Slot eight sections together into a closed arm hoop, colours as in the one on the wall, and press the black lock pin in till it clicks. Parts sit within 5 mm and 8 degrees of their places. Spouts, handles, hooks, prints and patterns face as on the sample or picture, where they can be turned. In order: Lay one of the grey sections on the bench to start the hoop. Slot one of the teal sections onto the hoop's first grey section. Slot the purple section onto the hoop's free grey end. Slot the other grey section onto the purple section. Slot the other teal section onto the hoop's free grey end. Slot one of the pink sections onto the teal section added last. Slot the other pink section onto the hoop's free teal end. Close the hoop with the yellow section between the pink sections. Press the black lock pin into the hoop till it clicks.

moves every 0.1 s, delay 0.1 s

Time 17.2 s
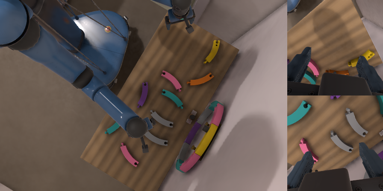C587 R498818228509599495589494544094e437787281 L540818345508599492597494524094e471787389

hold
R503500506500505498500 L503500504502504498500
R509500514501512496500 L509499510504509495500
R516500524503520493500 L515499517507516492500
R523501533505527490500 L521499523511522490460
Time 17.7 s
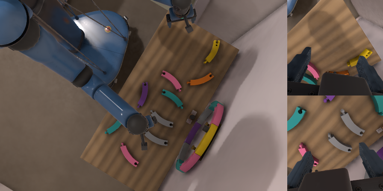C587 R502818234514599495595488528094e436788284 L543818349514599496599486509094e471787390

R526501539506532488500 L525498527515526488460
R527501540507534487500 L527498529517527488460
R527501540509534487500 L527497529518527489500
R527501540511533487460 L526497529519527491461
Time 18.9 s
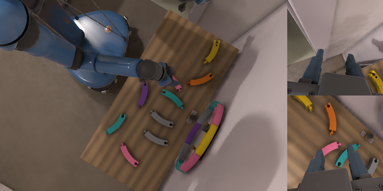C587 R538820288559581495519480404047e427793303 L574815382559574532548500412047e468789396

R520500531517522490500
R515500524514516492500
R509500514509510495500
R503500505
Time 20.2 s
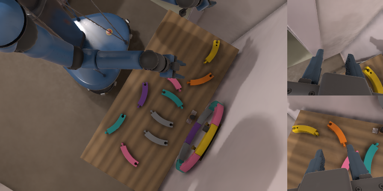C587 R542819283566574489485499401047e425793292 L577815364561575526541499409047e474789379

B527453435
B527453434
B524456438
B520463448
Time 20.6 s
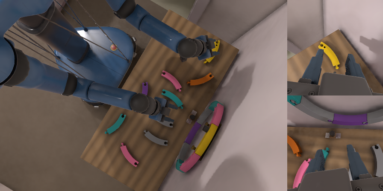C587 R528820231563575477466500406047e415793266 L578816303565575515522500402047e480789342

B515473460
B509485475
B503495491
hold
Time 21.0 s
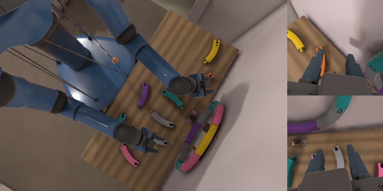C587 R515820207560574471456501410047e409793257 L573815273566574508512501401047e480789326

hold
hold
hold
hold
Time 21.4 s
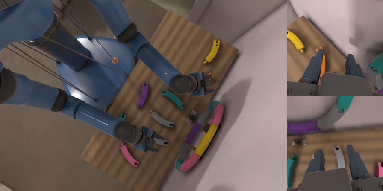C587 R517819210560574470456500410047e409793258 L574815276566575507512500401047e480789327

hold
hold
hold
hold
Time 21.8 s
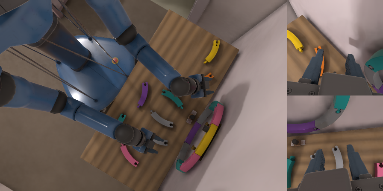C587 R516820208560574471456500410047e409793257 L573815275566574508512500401047e480789327

R500500501 L500500501
R499505499e500505500 L499504499e500505500
R499512499e500512500 L499511499e500512500
R500518499e500518500 L500518499e500518500
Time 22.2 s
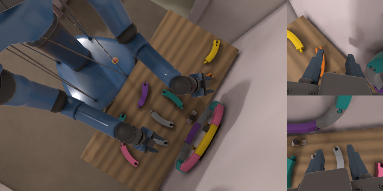C587 R516821209560574471456500410047e409795257 L573817275566574508512500401047e480791327

R501522500e500520500 L501523500e500520500
R500525501e499521500 L501526501e499521501
R500523501e499521500 L500523501e499521501
R500522500e500521500 L499521500e500521500
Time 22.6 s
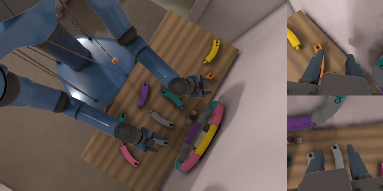C587 R516832209560574471456500410047e409804257 L574827275566575508512500401047e480800327

R499520500e500521500 L499519499e500521500
R499519500e500521500 L500519500e500521500
R500520500e500521500 L500520500e500521500
R500520500e500521500 L500520500e500521500
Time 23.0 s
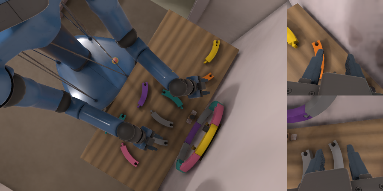C587 R516841208560574471456500410047e409813257 L573836275566574508512500401047e480810327

R500520500e500521500 L500520500e500521500
R500521500e500521500 L500520500e500521500
R500519500e500521500 L500518500e500521500
R500513500e501519500 L500513500e501519499
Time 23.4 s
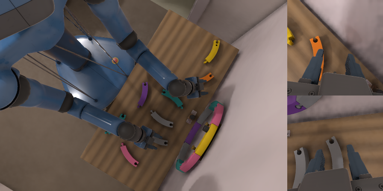C587 R516850208560574471456500410047e409823257 L573846275566574508512500401047e480819327

R500505500e501511500 L500506500e501511499
hold
hold
hold
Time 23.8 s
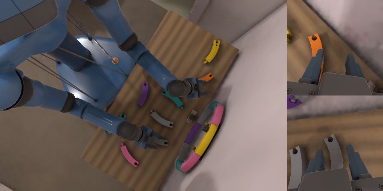C587 R516852208560574471456500410047e409826257 L574848275566574508512500401047e481822327

hold
R500507501
R501514502500499500500
R501518502
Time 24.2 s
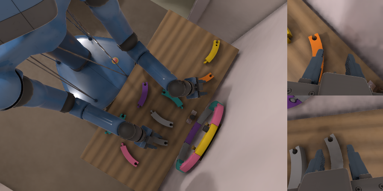C587 R516854209560574471456500410047e409826257 L573848275566574508512500401047e481822327

R500519501
R500516500
R500511500
hold
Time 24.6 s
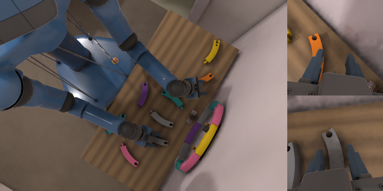C587 R517862209560574471457500410047e408826258 L573848275566574508512500401047e481822327

hold
R500500500500500500460
R500500500500500500460
R500500500500500500460
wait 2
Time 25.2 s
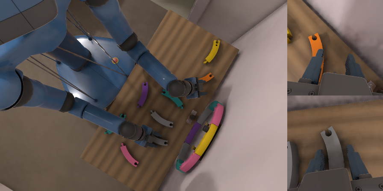C587 R517863209560574471457500410040e408826258 L573848275566574508512500401047e481822327

R500500500500500500467
hold
hold
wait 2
R498490500
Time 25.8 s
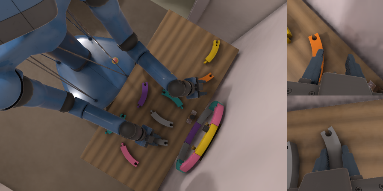C587 R517863209560574471457500410029e408826258 L573848275566574508512500401047e481822327

R495479500
R484472501500502500500
R470472501500505500500
R458482501500507499500
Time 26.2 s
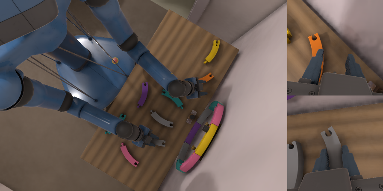C587 R509852209559575469454500411029e404827260 L574848275566575508512500401047e481822327

R452495501500507500500
R455509500500507500500
R462520500500506500500
R477524500499504500500
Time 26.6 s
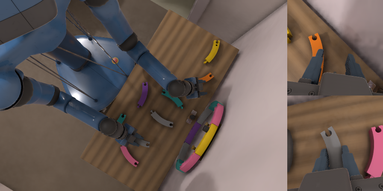C587 R490855209556575464445501416029e388827267 L573848275566574508512500401047e480822327

R491521500
R497516500
R499510500
R500505501
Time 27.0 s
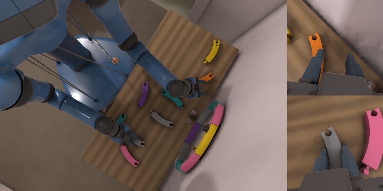C587 R488863209555574463444500417029e385827269 L573848275566574508512500401047e481822327

hold
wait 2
R500499500
R500499500500500500518
R500498500
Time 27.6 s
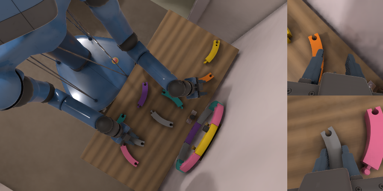C587 R488863210555574463444500417029e385827269 L573848275566574508512500401047e481822327

hold
hold
hold
hold
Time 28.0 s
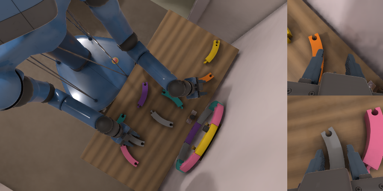C587 R488862210555574463444500417047e385827269 L573848275566574508512500401047e481822327

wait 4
R499498500
R499490501
R498481501500498500500
R494474504501491503500
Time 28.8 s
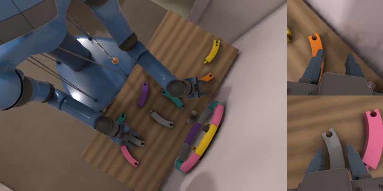C587 R487857210556575464447500415047e385827269 L573848275566574508512500401047e481822327

R488472507501484506500
R484481510502479506500
R481493511502475506500
R480499512502473505500
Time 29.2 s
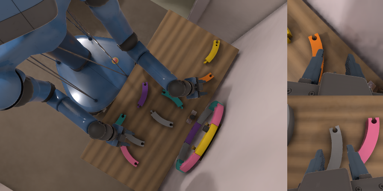C587 R481850214557580482473498404047e386827270 L573848275566574508512500401047e481822327

R480500512502473503500
R481500512502473501500
R481499512502473500500
R480499511502474498500
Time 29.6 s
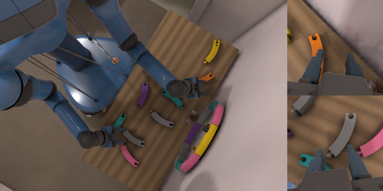C587 R472850219557581509514501401047e388827270 L573848275566574508512500401047e481822327

R480499511502474496500
R481500511502475495500
R482502510502477494500
R487507508501483495500
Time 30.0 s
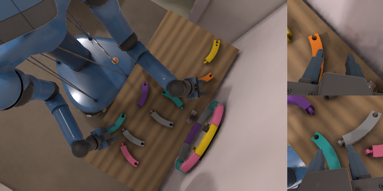C587 R463850224556576533550501413047e390827269 L573848275566574508512500401047e481822327

R492509505501489496500
R496507503
hold
R500500500
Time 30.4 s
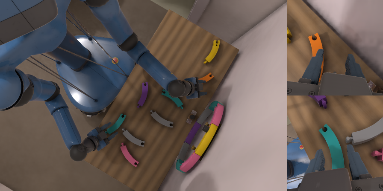C587 R461853225555574539558500418047e390827270 L573848275566574508512500401047e481822327

hold
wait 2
R500507500
R500514500
R499517500
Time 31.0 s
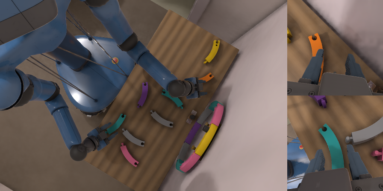C587 R461855225555574539558500418047e389827270 L573848275566574508512500401047e481822327

R500518500500500501500
R500515500
R500510500
R499505500
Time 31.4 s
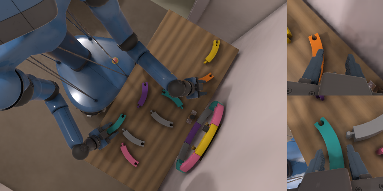C587 R461862225554574539558501418047e389827271 L573848275566574508512500401047e481822327

hold
R500500500
R500500500500500500460
R500500500500500500460
R500500500500500500460
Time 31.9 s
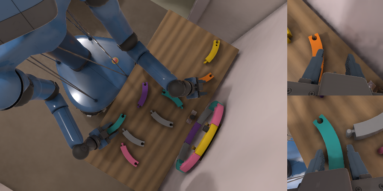C587 R461863225554574539558501418047e389827271 L573848275566574508512500401047e481822327

hold
R500499500500500500460
R500499500499500500470
hold
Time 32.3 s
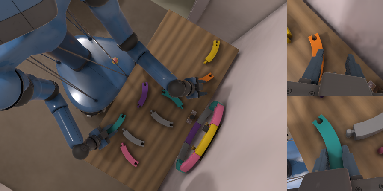C587 R461863225554575539558500418029e389827271 L573848275566574508512500401047e481822327

hold
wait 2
R501490500
R504479499500501500500
R514473494500505500500
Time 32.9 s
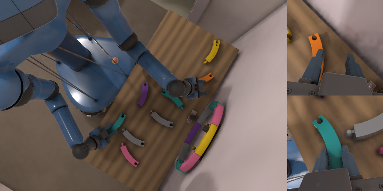C587 R462858225554575538557500418029e389827270 L573848275566574508512500401047e481822327

R526472489501510499500
R536481485501514499500
R542492482500516500500
R544498481500517500500
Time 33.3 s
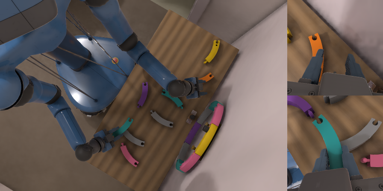C587 R474850220560575529543500410029e394827263 L573848275566574508512500401047e480822327

R544499481500518499500
R543499481500518499500
R543500481499517500500
R541503481499517500500
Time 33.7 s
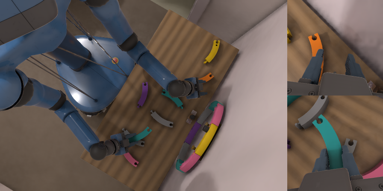C587 R494850211566575512518501402029e401827257 L573848275566574508512500401047e481822327

R538505483500516499500
R527509487500511499500
R515512492500506500500
R506509497500503500500
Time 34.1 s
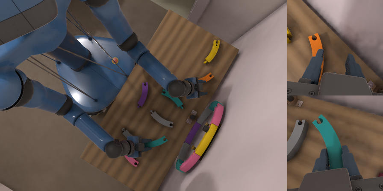C587 R508853205567574499499500400029e407826253 L574848275566575508512500401047e481822327

hold
hold
hold
hold
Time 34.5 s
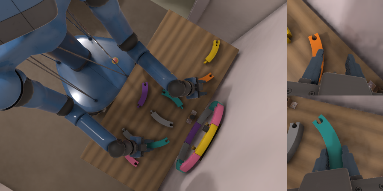C587 R509855205567574498497500400029e407826253 L573848275566574508512500401047e481822327

hold
R499499499
hold
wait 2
R499503500500501500500
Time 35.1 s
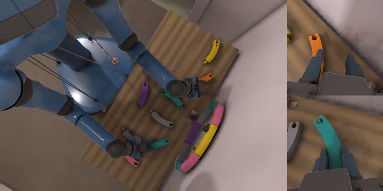C587 R509855204567574498497500400029e407826253 L573848275566574508512500401047e481822327

R499506500500502500500
R499508501
R499509501
R499512500
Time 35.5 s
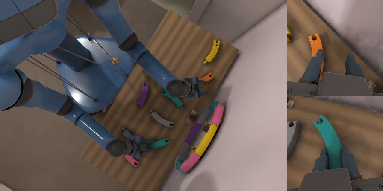C587 R509857204567574497495500400029e407826254 L573848275566574508512500401047e481822327

R499516500 L500500500
R500517500500500499500
R500518500500500498500
R499518500
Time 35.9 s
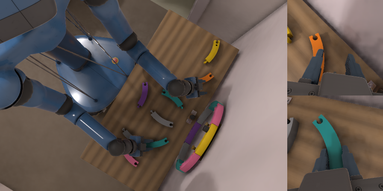C587 R509861204567574497495500400029e406826254 L573848275566574508512500401047e480822327

R499517500501500498500
R500513501
hold
R500514501
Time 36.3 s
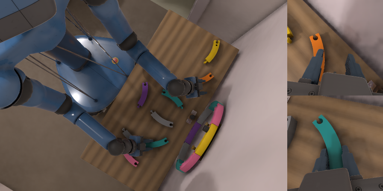C587 R509862204568573496495500400029e406826254 L573848276566574507512500401047e480822327

hold
R500513501
R500509500500500501500
R500504500500501502500
R500501500500500501500
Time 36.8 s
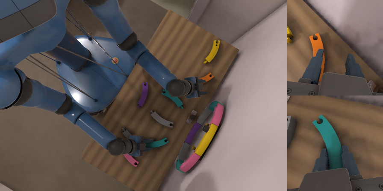C587 R509863204567574496495500400029e406826255 L573848275566574508512500401047e480822327

R500498501
R500498501500499500500
R500498501500499500518
hold
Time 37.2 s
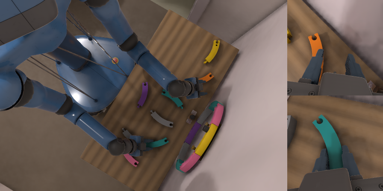C587 R509862204567574497496500400029e406826255 L573848275566574508512500401047e481822327

hold
hold
hold
hold
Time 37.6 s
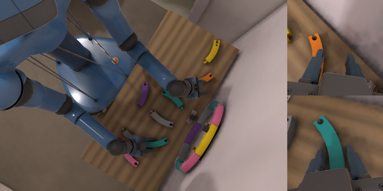C587 R509862204567574497496500400047e406826255 L573848275566574508512500401047e481822327

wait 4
R500498500
R499488501500499500500
R499478505499497501500
R499473517498490505500
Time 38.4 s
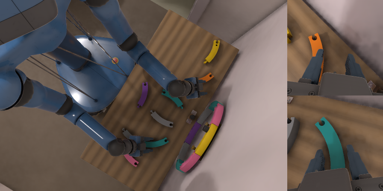C587 R508857205567574498498499400047e406826254 L573848275566574508512500401047e480822327

R498474531496482508500
R496484541496476510500
R496495546496472510500
R496500548498470509500
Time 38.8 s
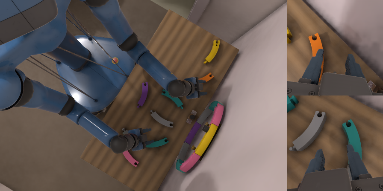C587 R507850222554583513531495405047e410825254 L573848275566574508512500401047e480822327

R495501549499470508500
R495500548501469506500
R495500548503469504500
R495500548504469502500
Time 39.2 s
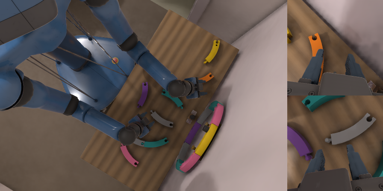C587 R505850243535587534571500429047e415824254 L573848275566574508512500401047e481822327

R495499548505469501500
R495498547507470499500
R495498547508471498500
R495499546510472497500
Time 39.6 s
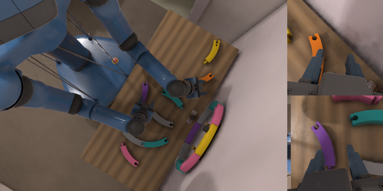C587 R503850264515583554595503469047e421823256 L573848275566574508512500401047e481822327

R495501542511474496500
R496506532509481496500
R497509520506488497500
R499506509
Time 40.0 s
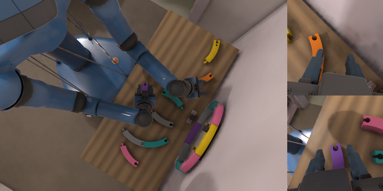C587 R501852279500574567600500500047e424822257 L573848275566574508512500401047e481822327

R500502502
R500500500500500500500
hold
R500501500
R500507500
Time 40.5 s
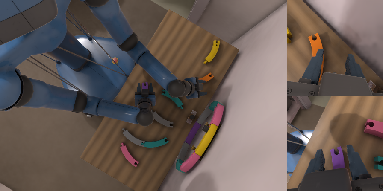C587 R501853279500574567600500500047e424822257 L573848275566574508512500401047e480822327

R500513500
R500517500
R499518500
R500515500
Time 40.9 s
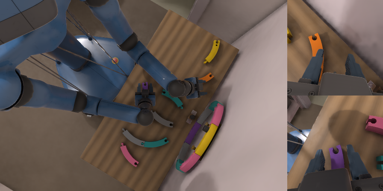C587 R501859279500574567600500500047e423822258 L573848275566574508512500401047e480822327

R500511500
R500506500
hold
hold
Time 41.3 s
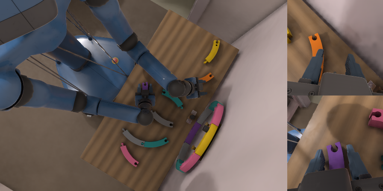C587 R501863279500574567600500500047e423822258 L573848275566574508512500401047e480822327

R500499500500499500460
R500499500500499500460
R500500500500500500460
hold
